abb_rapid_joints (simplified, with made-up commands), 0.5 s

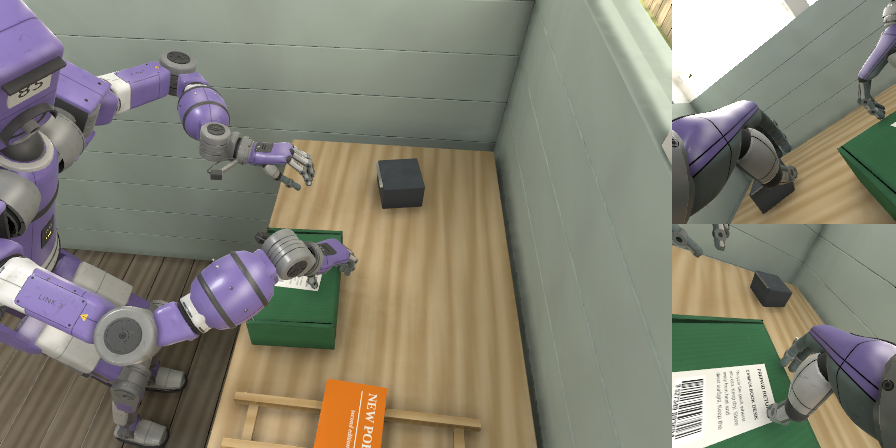R joints 98 18 -60 67 71 -63 -8, 649 7 105, -3 9 -100, 66 75 5, 56, tips 13 12 124, 21 82 125, 4 83 125, -12 83 122. L joints 87 69 -73 131 -3 -59 85, 563 217 171, 62 -1 -79, -79 2 -62, 20, tips 15 -29 124, 21 -64 125, 4 -64 125, -12 -64 121. Torso joints 373. Base. Camera 761 -643 984, -9 67 -74, 99 12 -1
T_ROB_R: MoveAbsJ [98.1,17.7,-59.7,66.9,70.8,-62.5,-8.2], v10, fine, tool0;
T_ROB_R: g_MoveTo 55.7;
T_ROB_R: Set_thumb [13.2,11.6,124.0];
T_ROB_R: Set_index [21.2,81.9,125.3];
T_ROB_R: Set_middle [4.2,82.6,125.4];
T_ROB_R: Set_ring [-12.4,83.3,121.6];
T_ROB_L: MoveAbsJ [87.5,69.0,-73.3,130.8,-2.6,-59.5,84.9], v10, fine, tool0;
T_ROB_L: g_MoveTo 19.7;
T_ROB_L: Set_thumb [15.0,-29.2,124.5];
T_ROB_L: Set_index [20.7,-64.0,125.2];
T_ROB_L: Set_middle [4.0,-63.9,125.4];
T_ROB_L: Set_ring [-12.5,-64.3,121.4];
Set_torso [372.5];
Set_base [0.0,0.0,0.0];

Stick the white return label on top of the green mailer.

T_ROB_R: MoveAbsJ [94.7,21.7,-60.1,77.6,67.8,-62.5,-1.5], v100, fine, tool0;
T_ROB_R: g_MoveTo 53.7;
T_ROB_R: Set_thumb [20.4,13.5,125.2];
T_ROB_R: Set_index [21.2,82.1,125.3];
T_ROB_R: Set_middle [4.3,82.9,125.5];
T_ROB_R: Set_ring [-12.4,82.8,121.6];
T_ROB_L: MoveAbsJ [87.5,68.9,-73.3,130.8,-2.5,-59.4,84.9], v10, fine, tool0;
T_ROB_L: g_MoveTo 19.6;
T_ROB_L: Set_thumb [14.9,-28.8,124.4];
T_ROB_L: Set_index [20.6,-64.0,125.1];
T_ROB_L: Set_ring [-12.4,-64.1,121.2];
Set_base [0.1,0.2,0.0];
